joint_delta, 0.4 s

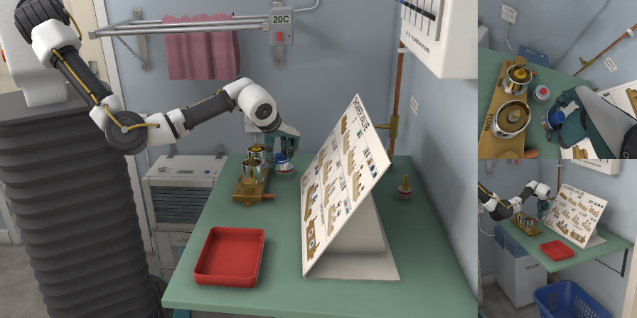R joints 20 33 85 49 -73 -28, 521 -397 93, -1 0 -100, 91 42 0, 45, tips 15 16 124, 24 75 125, 6 77 125, -10 41 57, -21 41 52. Torso joints 449. Base. Camera 28 -1309 592, 34 84 -43, 91 -41 -7

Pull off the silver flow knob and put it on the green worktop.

R509459385485576416486t501522496i499488498m501487496r499501499l500500500 B500500500
